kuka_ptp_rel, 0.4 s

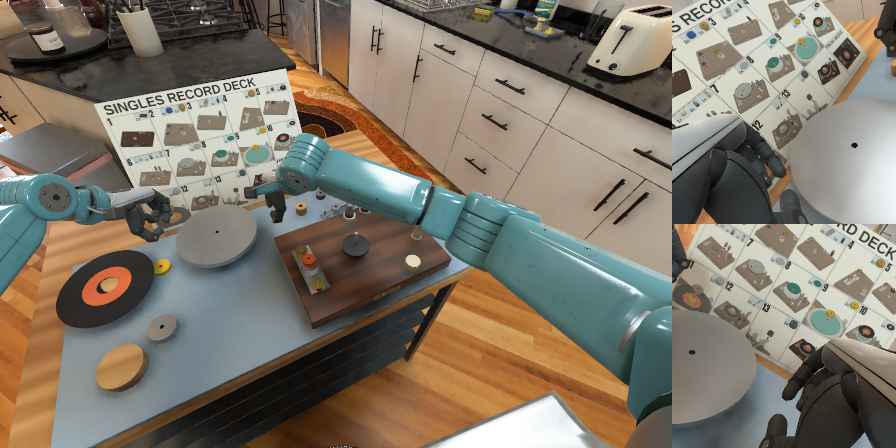R joints 64 16 -62 78 35 -65 55, 610 -27 92, -3 23 -97, 100 7 -1, 9, tips 18 30 106, 18 64 108, 6 44 74. L joints 60 30 -46 68 61 -59 7, 637 194 87, -8 -22 -97, -95 32 0, 7, tips 17 -30 106, 18 -62 107, 6 -43 74. Torso joints 308. Base. Head -18 49. Camera 143 -24 561, 63 -20 -75, -30 -95 0

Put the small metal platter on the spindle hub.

R: PTP_REL {A1 0.13, A2 -7.63, A3 -2.11, A4 -13.73, A5 -3.13, A6 7.43, A7 2.07}
R: GRIP(9.6)
L: PTP_REL {A1 0.10, A2 -3.94, A3 0.26, A4 -9.52, A5 -0.36, A6 4.57, A7 -2.45}
L: GRIP(9.7)
